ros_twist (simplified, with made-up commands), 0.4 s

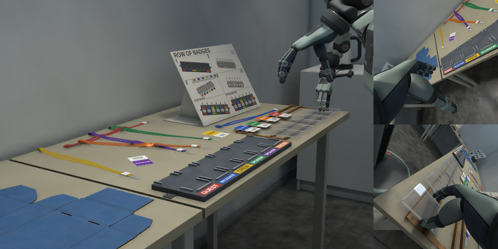R 213 -443 24, -1 0 -100, 36 93 0, 58, tips 13 6 106, 20 76 106, 5 77 106, -8 34 54. L 327 456 271, 0 0 -100, -100 0 0, 81, tips 13 10 103, 18 -89 104, 3 -90 105, -11 -90 102. Base. Camera 370 1518 427, 20 -95 -24, -98 -20 -2

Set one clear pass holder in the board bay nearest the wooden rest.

right_twist: {linear: {x: 0.000, y: -0.001, z: -0.001}, angular: {x: 0.00, y: 0.00, z: 0.00}}
right_gripper: {position: 0.070}
right_thumb: {thumb_x: 0.000, thumb_y: -0.024, thumb_z: -0.001}
right_index: {index_x: 0.000, index_y: 0.011, index_z: -0.001}
right_middle: {middle_x: 0.000, middle_y: 0.008, middle_z: 0.000}
right_ring: {ring_x: -0.002, ring_y: 0.000, ring_z: 0.003}
left_twist: {linear: {x: 0.000, y: 0.000, z: 0.000}, angular: {x: 0.00, y: 0.00, z: 0.00}}
left_gripper: {position: 0.081}
left_thumb: {thumb_x: 0.000, thumb_y: 0.000, thumb_z: 0.000}
left_index: {index_x: 0.000, index_y: 0.000, index_z: 0.000}
left_middle: {middle_x: 0.000, middle_y: 0.000, middle_z: 0.000}
left_ring: {ring_x: 0.000, ring_y: 0.000, ring_z: 0.000}
cmd_vel: {linear: {x: 0.000, y: 0.000}, angular: {z: 0.000}}
